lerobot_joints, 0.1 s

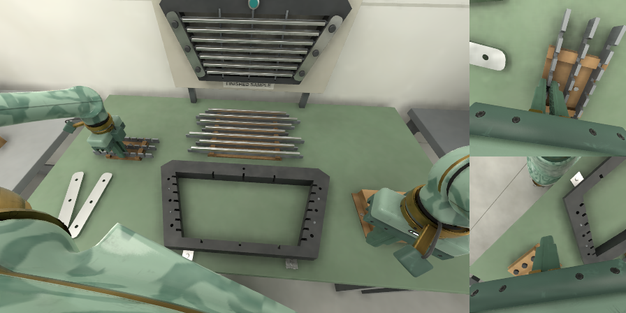R joints -45 147 38 137 111 -57 110, 322 -179 152, -1 1 -100, 16 99 1, 0. L joints 44 87 -66 94 106 -74 -42, 349 547 25, 0 1 -100, 94 33 0, 8. Torso joints 364. Base. Head 23 53. Camera 125 30 542, 56 24 -80, 40 -92 0
{"right_j1.pos": -45.1, "right_j2.pos": 146.7, "right_j3.pos": 38.3, "right_j4.pos": 136.8, "right_j5.pos": 111.3, "right_j6.pos": -56.9, "right_j7.pos": 110.2, "right_grip.pos": 0, "left_j1.pos": 44.0, "left_j2.pos": 87.0, "left_j3.pos": -65.7, "left_j4.pos": 94.2, "left_j5.pos": 105.6, "left_j6.pos": -74.4, "left_j7.pos": -42.1, "left_grip.pos": 7, "t1.pos": 363.6, "forward.pos": 0.0, "left.pos": 0.0, "turn_left.pos": 0.0, "pan.pos": 23.4, "tilt.pos": 52.7}

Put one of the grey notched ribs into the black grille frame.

{"right_j1.pos": -45.1, "right_j2.pos": 146.7, "right_j3.pos": 38.3, "right_j4.pos": 136.8, "right_j5.pos": 111.3, "right_j6.pos": -56.9, "right_j7.pos": 110.2, "right_grip.pos": 0, "left_j1.pos": 44.0, "left_j2.pos": 87.0, "left_j3.pos": -65.7, "left_j4.pos": 94.3, "left_j5.pos": 105.6, "left_j6.pos": -74.4, "left_j7.pos": -42.1, "left_grip.pos": 0, "t1.pos": 363.6, "forward.pos": 0.0, "left.pos": 0.0, "turn_left.pos": 0.0, "pan.pos": 23.3, "tilt.pos": 52.7}
